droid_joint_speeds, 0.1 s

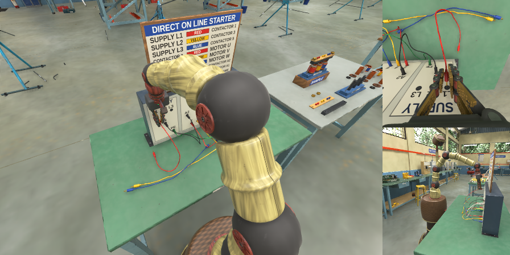R joints -4 6 21 86 0 56 0, 646 47 239, 18 1 -98, -7 100 -1, 12. Torso joints 170. Base. Head -25 46. Camera 50 157 803, 62 -30 -72, -43 -90 0

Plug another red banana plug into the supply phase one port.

[0.01, 0.05, 0.00, -0.04, 0.00, 0.00, -0.01, 0.96, 0.000, 0.000, 0.000, 0.00, 0.00, 0.00]
